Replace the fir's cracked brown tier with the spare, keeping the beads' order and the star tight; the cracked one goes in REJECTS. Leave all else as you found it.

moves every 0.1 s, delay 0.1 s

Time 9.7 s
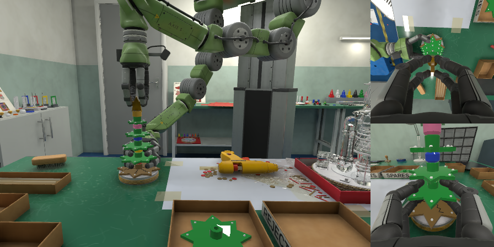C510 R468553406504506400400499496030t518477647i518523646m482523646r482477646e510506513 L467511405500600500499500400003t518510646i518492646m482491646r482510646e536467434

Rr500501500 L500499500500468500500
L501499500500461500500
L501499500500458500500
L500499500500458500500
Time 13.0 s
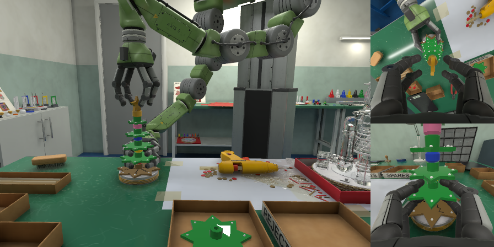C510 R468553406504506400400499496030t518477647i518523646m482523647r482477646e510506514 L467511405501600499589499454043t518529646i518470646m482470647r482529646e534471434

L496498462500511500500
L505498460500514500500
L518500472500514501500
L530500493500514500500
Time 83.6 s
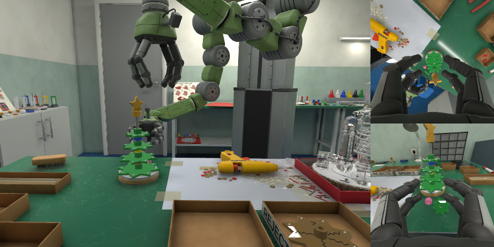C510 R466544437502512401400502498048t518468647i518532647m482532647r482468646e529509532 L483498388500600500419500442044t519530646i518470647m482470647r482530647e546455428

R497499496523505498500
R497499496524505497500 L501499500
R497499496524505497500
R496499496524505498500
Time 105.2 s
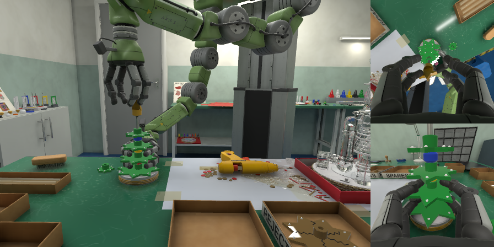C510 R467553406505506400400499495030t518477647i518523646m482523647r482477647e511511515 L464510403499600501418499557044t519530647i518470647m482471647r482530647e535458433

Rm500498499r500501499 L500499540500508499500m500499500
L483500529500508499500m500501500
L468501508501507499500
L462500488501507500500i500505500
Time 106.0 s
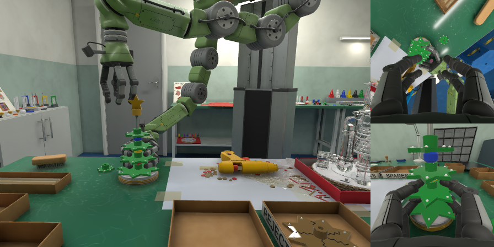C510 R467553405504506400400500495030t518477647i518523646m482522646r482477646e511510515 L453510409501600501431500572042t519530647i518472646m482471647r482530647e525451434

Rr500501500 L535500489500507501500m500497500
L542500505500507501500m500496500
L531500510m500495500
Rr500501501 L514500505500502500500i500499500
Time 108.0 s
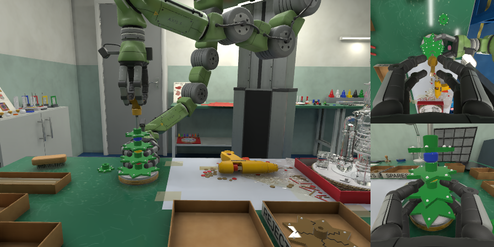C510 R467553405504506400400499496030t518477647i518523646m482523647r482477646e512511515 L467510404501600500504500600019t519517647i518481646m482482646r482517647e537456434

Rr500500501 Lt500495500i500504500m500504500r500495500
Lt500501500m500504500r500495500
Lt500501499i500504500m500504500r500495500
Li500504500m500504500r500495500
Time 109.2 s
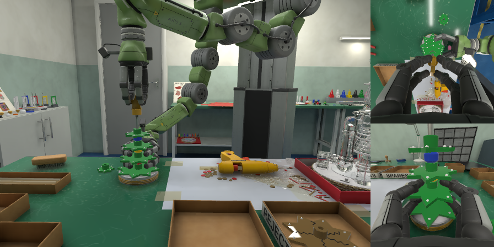C510 R467553406505506400400499495030t518477647i518523646m482523646r482477647e512511515 L467510404501600500504500600006t519515646i518493647m482488646r482510647e537456434

L501500500500498500500t500490496i500515492m500515493r500483492
L501499500500487500500
L501499500500474500500
L501499500500460500500i500513493r500485493
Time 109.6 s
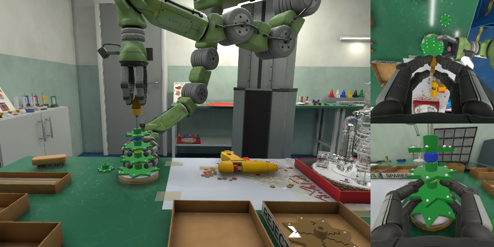C510 R467553406505506400400499495030t518477647i518523646m482523647r482477647e512511516 L467510404501600500492500600003t519513646i518494645m482489646r482508646e537457434

L501499500500451500500
L500499500500447500500
Rr500499500 L500499500500446500500
L500499500500445500500
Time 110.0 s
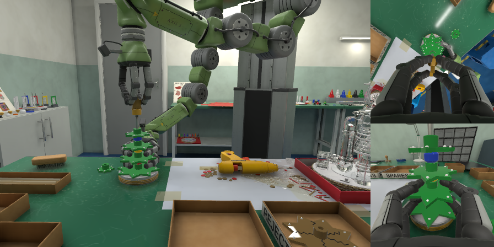C510 R467553406504506400400499495030t518477647i518523646m482523647r482477647e512511516 L467510404501600500431500572003t519513646i518494645m482489646r482508646e536460434

L500499500500445500500
L500499500500445500500
L501500500500445500500
L501500500500445500500
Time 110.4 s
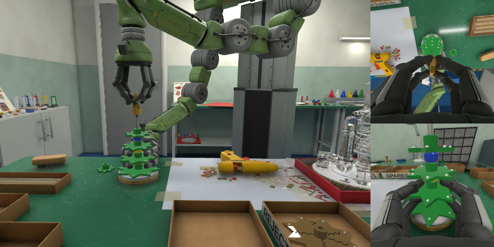C510 R467553406504506400400499496030t518477647i518523646m482523647r482477647e512511515 L467510404500600501400500502003t519513646i518494645m482489646r482508646e535464434

L501500500500445500500
L500500500500446500500
L500500500500446500500
L500499500500445500500
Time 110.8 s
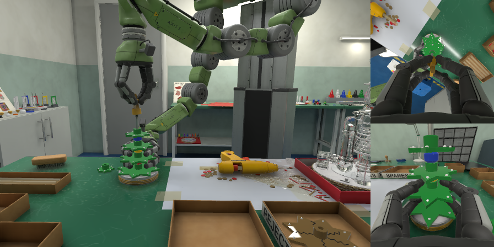C510 R467553406504506400400499496030t518477647i518523646m482523647r482477647e512511516 L467510404500600501427500432003t519513646i518494645m482489646r482508646e535468433

L500499500500445500500
L500500500500446500500e498502499
L500500500500446500500
L500500500500445500500t500491496i500512494e499499500
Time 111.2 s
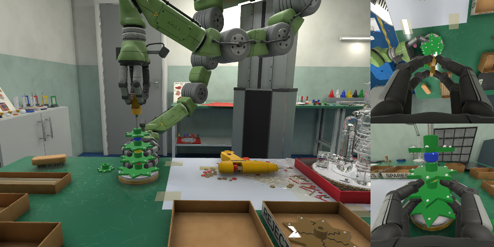C510 R467553406504506400400499496030t518477647i518523646m482523647r482477647e511511515 L467510404500600500496500400002t519513646i518494645m482489646r482508646e534471433

Re500501500 L500499500500445500500
L500499499500445500500e499499500
L500500499500446500500e501498500
Re500502500 L500500499500445500500
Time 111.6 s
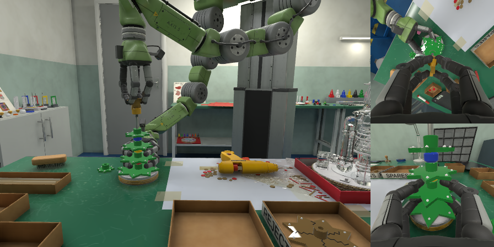C510 R467553406504506400400499496030t518477647i518523646m482523647r482477647e511510515 L467509404500600500567500426002t519513646i518495645m482489646r482508646e534471433

L501501500500445500500i500511495m500515493r500484492e499502500
L501500500500445501500e500500500
Re500501500 L500498500500449501500
Re501504501 L501496499500467500500e500496500
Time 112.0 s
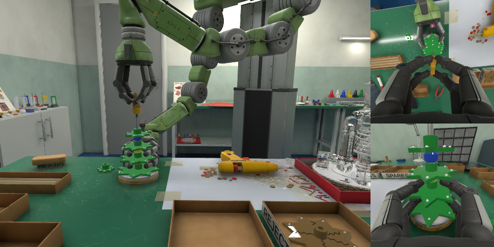C510 R467553406504506400400499496030t518477647i518523646m482523647r482477647e511510515 L467509404500600500600500494001t519512645i518495644m482489646r482508646e534471433

L501490499500487500500e498491500
Re500500500 L501482500t500493497i500508497m500513494r500487493e500483500
Re500501500 L501478500t500495498i500505499m500511496r500489495e499479500
L500480500e498481500
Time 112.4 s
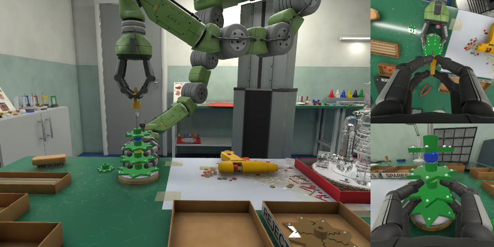C510 R467553406504506400400499496030t518477647i518523646m482523647r482477647e511510515 L467504404499600499599501514001t519512645i518495645m482489646r482508646e534468433

Re499500499 L501486500i500506498e499486500
L501493500
hold
hold
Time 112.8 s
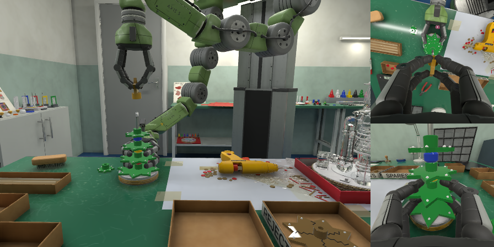C510 R467553406504506400400499496030t518477647i518523646m482523647r482477647e511510515 L467499404500600500599501514002t519512645i518494646m482489646r482508646e534462433

R503504503499500500500t500497500i500503501m500502500r500496501 L504500498500504500500
R502500505497500500500t500495500i500505501m500506500r500493501e500501500 L508501497500510500500e507495501
R501496509496500500500i500505500m500506500r500492501e500501501 L515503496500519500500e514493502
R501493514496500500500m500506500r500492500e504503507 L521503495500526500500e519495502
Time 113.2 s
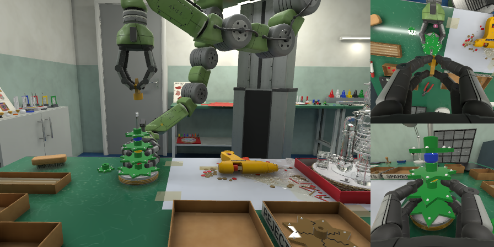C510 R467552406504503400400500495036t518474647i518526647m482525647r482474647e512511516 L469500403500600500600500505002t519512645i518494646m482489646r482508646e536461433

R500493523497500500500m500503500 L526503495500531500500i500508497m500513495r500488495
R500496531498500500500m500500499r500500499 L527504495500533500500t499494498i500509496m500514494r500486494
R499497535m500499500r500503500 L527504494500533500500t499493497i500511496m500516493r500485493
R499498536r500503500 L526505493500534499500t499492496i500511495m500516492r500484492
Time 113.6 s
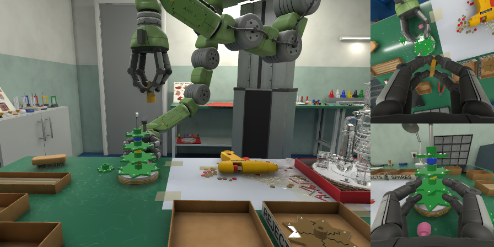C510 R467550416504500400400500496040t518472647i518528647m482529646r482469647e515512521 L478502401499600500592501461001t519512645i518494645m482489646r482508646e544461434

R499495534 L525507493500534499500
R499493530t500503500i500497500m500498500r500503500 L523510494500533500500i500511494m500515494r500485493
R500492520500500502500t500503499i500497499m500497499r500504499 L522514495500533501500t500495498m500515494
R501494509502500505500t500507498i500491498m500491498r500509498 L520517495500534501500
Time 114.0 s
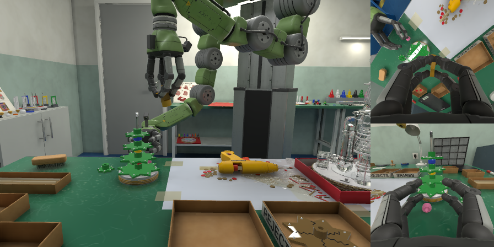C510 R466548430504500400400499496038t518474647i518527647m482528647r482473647e522513528 L488505398499600500564501423000t518509644i518497644m482489646r482508646e553462435

R501495503504499510500t500501500i500499500m500499500r500501500e502501502 L518522496500534501500m500515493e516507503
R500495502506499515500t500504499i500495499m500495499r500506499e506500503 L515527496501533502500
R500495502508498520500t500498501i500503501m500502501r500497501e508499504 L513531497501533502500
R501494502511497525500t500498501i500502501e508498504 L511533497501533503500
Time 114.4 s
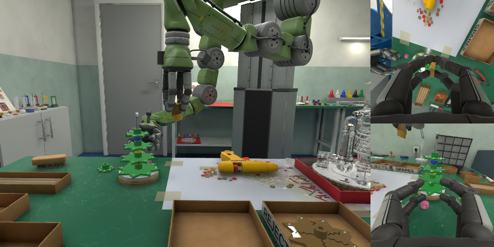C510 R466547431505508400402484494028t518478646i518522645m482523645r482478646e525513529 L495515396497600502521503402000t518509644i518498644m482489646r482508646e559465437

R501493503513495530500r500497501e507497504 L511534498501533504500
R501492504515493534500 L511535498501533504500
R500491503516489537500 L511535497500533503500
R501491503517486538500 L510536497500532503500
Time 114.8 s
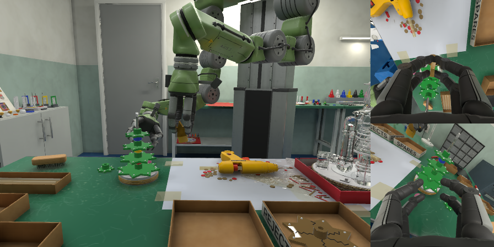C510 R466545432505529404418446479033t518475647i518525647m482525646r482475647e528512531 L499529395494600506474504404000t518509644i518498644m482489646r482508646e564471437

R501492503518484537500 L509539498501527503500
R501493503518482536500 L507541499501520502500
R501495501518479534500 L504538500500510501500
R501498500518477533500 L502532501
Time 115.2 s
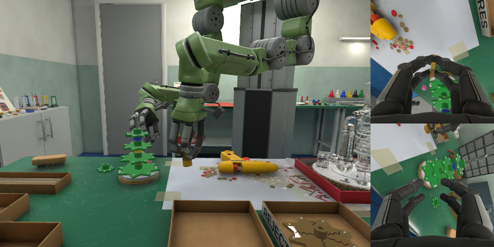C510 R466542434504555416464423448034t518475647i518525647m482525646r482475647e527511531 L502546394494599510442505418000t518509644i518498644m482489646r482508646e566476436

R502499500518475531500 L501522501499500501500
R502499500518472529500 L501514500
R503499500518470527500 L500507500
R502500499518469525500 L501504501
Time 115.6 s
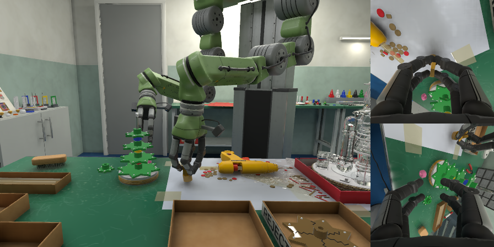C510 R467543434503576435520436426034t518475647i518525647m482525646r482475647e522510527 L502555394494599509442504419000t518509644i518498644m482489646r482508646e566481436

R503502498518468523500 Lt501499500i500503498m500509496r500492496
R503504496518466520500 Lt501507501i500490501m500497499r500504499
R503505496518464518500 Lt500512502i500482502m500490501r500513501
R502505496519464516500 Lt500511502i500481502m500488501r500514501
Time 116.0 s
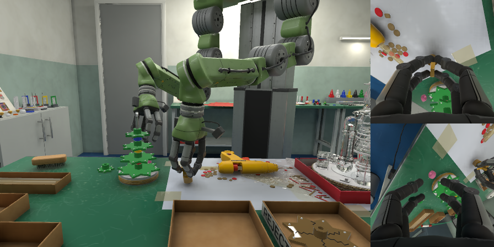C510 R468544433502591458570469436034t518475647i518525647m482525646r482475647e516508518 L502555394493599509442503419003t519513645i518493645m482488645r482510645e566481436

R503505496518464513500
R503505496518465510500 Li500494500m500496500r500504500
R503505497516468507500 Li500499500m500499500
R502504498514473505500
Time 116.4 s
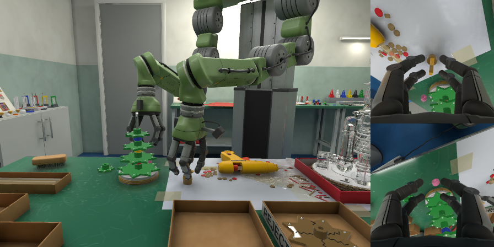C510 R468547432500599483597496475034t518475647i518525647m482525646r482475647e510505507 L502555394493599509442503419028t519522647i518478646m482478646r482522647e566481436

R502503498511478503500
R502503498508483501500
R502503499505488500500
R502503500504493500500
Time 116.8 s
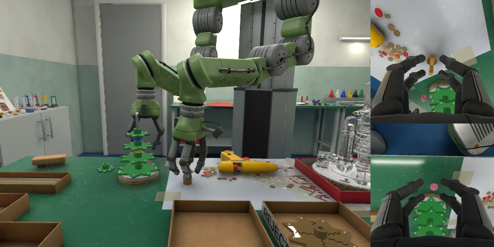C510 R469549432500600498600500505034t518475647i518525647m482525646r482475647e508501499 L502555394493599509442503419028t519522647i518478646m482478646r482522646e566481436

R501502500
hold
hold
hold
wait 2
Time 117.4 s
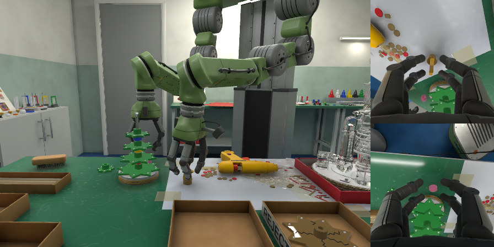C510 R469550431500600500600500509034t518475647i518525647m482525646r482475647e507501497 L502555394493599509442503419028t519522647i518478646m482478646r482522646e566481436

L500499502
R500499502
hold
hold
hold
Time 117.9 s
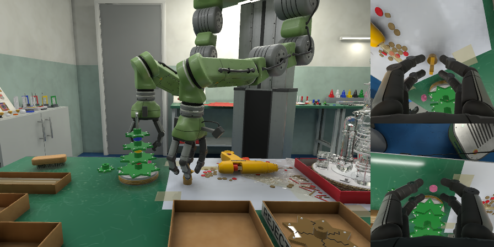C510 R469550432500600500600500509034t518475647i518525647m482525646r482475647e507501497 L502555394493599509442503419028t519522647i518478646m482478646r482522646e566481436

R501502500 L501493500t500503500i500497500m500497500r500503500
R502505500 L501486500
R502507500 L500474501
R502507500 L500464501500501500500t500502500i500497500m500498500r500503500
R502508500 L498456500499502499500t500506500i500493500m500494500r500506500
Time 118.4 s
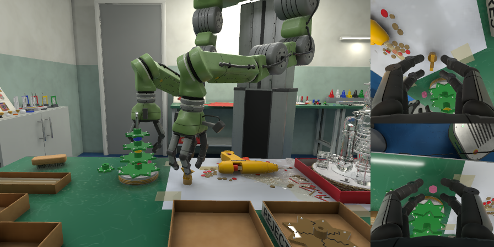C510 R469552431500600501600500509034t518475647i518525647m482525646r482475647e508501497 L502550394493599509442503419033t519525647i518476646m482475647r482525646e566479437

R502510500e500502500 L496454498498502498500t500506500r500506500e493476497
R502510500499500500500 L489450496495503496500i500496500e486476495
R501509500 L484446494494504495500e479476493
R500509501 L480445493495504496500
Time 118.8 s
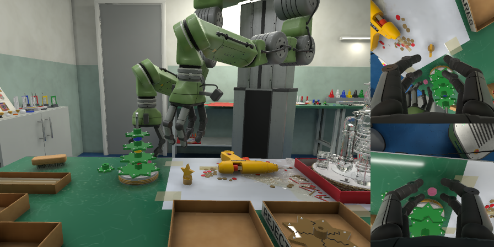C510 R470556431500600500600500509034t518475647i518525647m482525646r482475647e508502498 L500531393496600505440502420045t519530647i518469646m482470647r482530647e564471436

R500508500 L479446492497502498500e474472487
R501507501 L479452493e476474487
R501505501 L482459494e478477488
R501505501 L487470496e483483490
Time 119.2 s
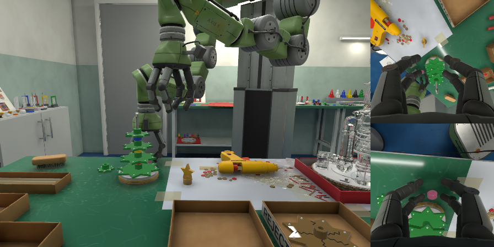C510 R470559431500600500600500509034t518475647i518525647m482525646r482475647e508503498 L491510390499600500437500422045t519531647i518469646m482469647r482531646e555461432

R501505501e499501499 L493481498e489492493
Re500498499 L497491499
hold
hold
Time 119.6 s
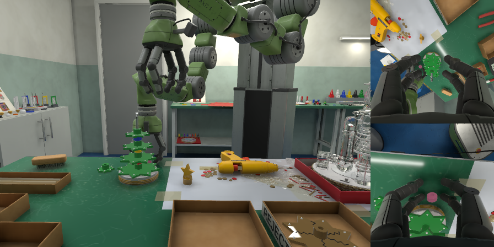C510 R470561431500600500600500509034t518475647i518525647m482525646r482475647e508504498 L487501388500600500437500422045t519531647i518469646m482469647r482531646e550456430

Rt500503500i500497500m500498500r500503500
Rt500506500i500495500m500496500r500505500
Ri500495500m500496500r500505500
Rt500506500i500495500m500496500r500505500
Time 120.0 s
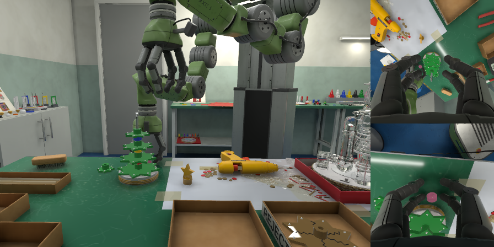C510 R470561431500600500600500509029t518478647i518523647m482523646r482477647e508503498 L487501388499600500437500422045t519531647i518469646m482469647r482531646e550456430

Ri500495500m500496500r500505500
Rm500496500
Rt500502499i500498499m500499499r500502499
Rt500503499i500496499m500496499r500505498
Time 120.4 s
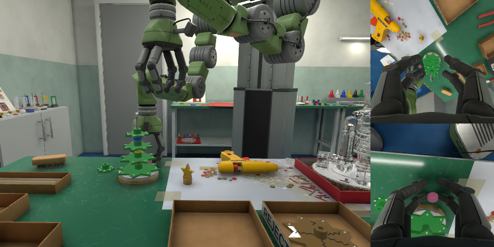C510 R470561431500600500600500509017t518484647i518517647m482519647r482482647e508503498 L487501388499600500437500422045t519531647i518469646m482469647r482531646e550456430

Rt500501500i500499500m500496500r500503499
Rt500499501m500495501
Rm500494500r500503500
Rt500499500
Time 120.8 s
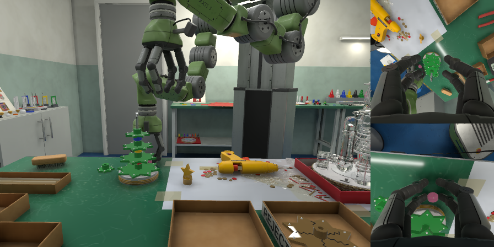C510 R470561431500600500600500509014t518485647i518515646m482519647r482482647e508503498 L487501388499600500437500422045t519531647i518469646m482469647r482531646e550456430

Rm500494499
Rm500494498r500505499
Rr500506499 L501499501
hold
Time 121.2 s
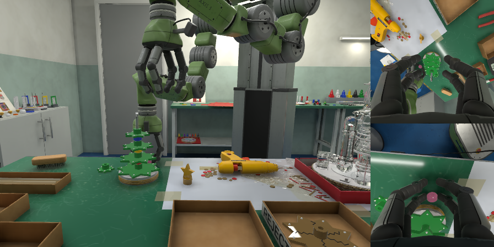C510 R470561431500600500600500509015t518484647i518515646m482517648r482481647e508503498 L487501388499600500437500422045t519531647i518469646m482469647r482531646e550456430

Rr500507498
R501497500m500494498r500508498
R501493500r500508497
R500487500r500509497
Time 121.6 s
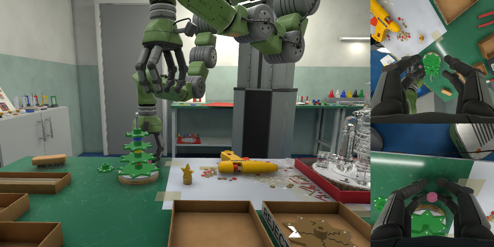C510 R470561431500600500600500509015t518484647i518515646m482517647r482482648e508503498 L487501388499600500437500422045t519531647i518469646m482469647r482531646e550456430

R500482501m500493497
R501480502499501500500r500509497
R501483504499502500500m500492497
R500487506497506500500
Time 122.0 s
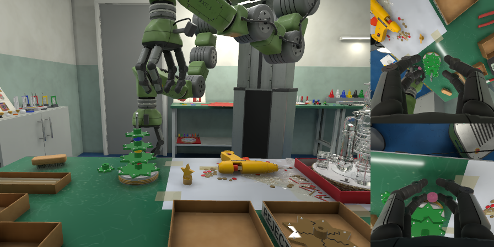C510 R470555431500600499600500508015t518484647i518515646m482517647r482482647e508502498 L487501388499600500437500422045t519531647i518469646m482469647r482531646e550456430

R500487506495510500500r500510496
R500485507493515499500m500491497
R500483508491519497500r500510496
R500483508488524496500r500510496
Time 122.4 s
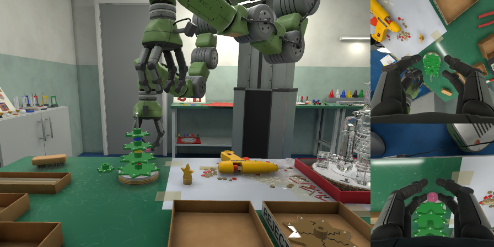C510 R470549433499600493600500495015t518484647i518515646m482518647r482483647e509503502 L487501388499600500437500422045t519531647i518469646m482469647r482531646e550456430

R500483507486528494500m500490496
R500482506485532492500r500511496
R499482504484534489500m500489496
R499483503483534487500
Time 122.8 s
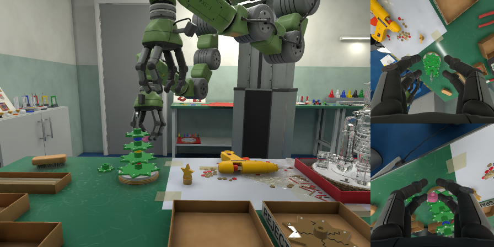C510 R469542435501596474590488458015t518484647i518515646m482518647r482483647e512505511 L487501388499600500437500422045t519531647i518469646m482469647r482531646e550456430

R499483501482534485500
R499483500483533482500m500488496
R499483500483532480500r500512496
R499483499483530478500m500487496
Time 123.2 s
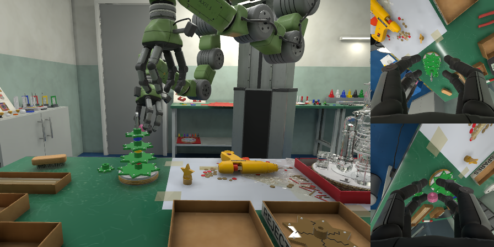C510 R469535435502587450556458428015t518484647i518515646m482518647r482483647e517507520 L487501388499600500437500422045t519531647i518469646m482469647r482531646e550456430

R499483499483529477500
R498483498483528475500
R499484498483526473500m500487496
R499483498483524471500m500486495r500513496
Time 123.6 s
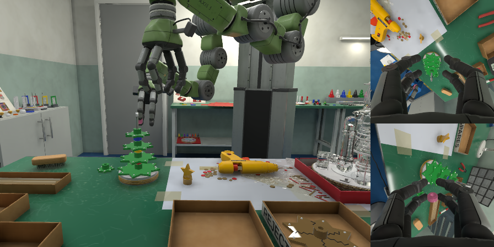C510 R468527434503571430505430429015t518484647i518515646m482517647r482483647e521508526 L487501388499600500437500422045t519531647i518469646m482469647r482531646e550456430

R499483498483522470500
R499484498483520469500
R499485497483518468500m500486495
R499484496483516466500r500514495
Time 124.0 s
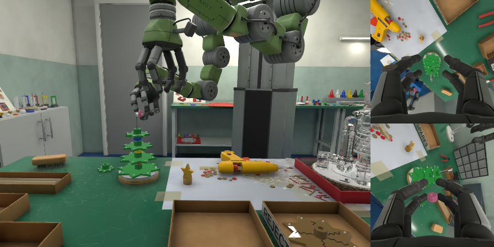C510 R467520432503551414453425453015t518484647i518515646m482517647r482483647e526508530 L487501388499600500437500422045t519531647i518469646m482469647r482531646e550456430

R499485496483514465500m500485495
R500486494483511465500r500515495
R500487491484509467500
R500489488486506470500
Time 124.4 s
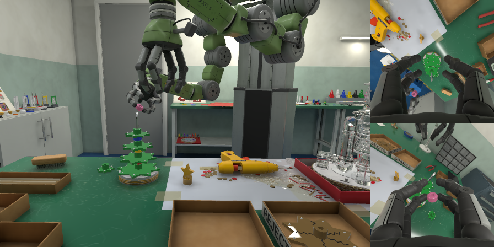C510 R467513430504527404415451483015t518484647i518515646m482517647r482483647e528508532 L487501388499600500437500422045t519531647i518469646m482469647r482531646e550456430

R501491486488504473500m500485494
R501493485490503478500m500484494r500516494
R501495485492502483500
R501497486494501487500
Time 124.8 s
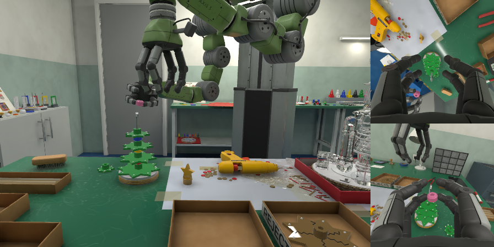C510 R466509424504508400401486495015t518484647i518515646m482517647r482483647e527509531 L487501388499600500437500422045t519531647i518469646m482469647r482531646e550456430

R501498488496500492500
R502499487498500496500r500517494
R502499483
R503499480m500483493r500517493
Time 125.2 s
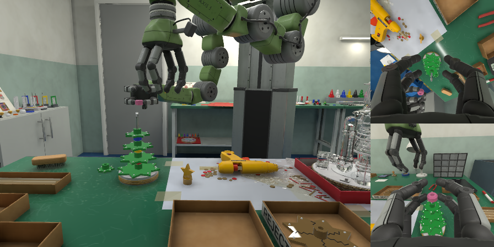C510 R466508418504501400400499496015t518484647i518515646m482517647r482483647e524509529 L487501388499600500437500422045t519531647i518469646m482469647r482531646e550456430

R502499481500500500500
R502499484
R502499486r500518493
R502499488
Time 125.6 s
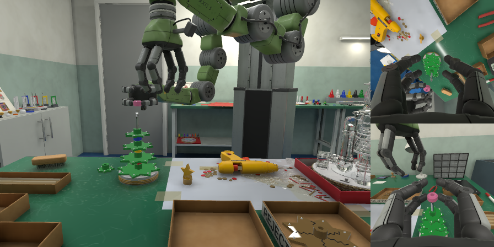C510 R467508410504501400400500496015t518484647i518515646m482517647r482483647e521509525 L487501388499600500437500422045t519531647i518469646m482469647r482531646e550456430

R501500491m500482493
R501500495
Rr500518492
R501499500
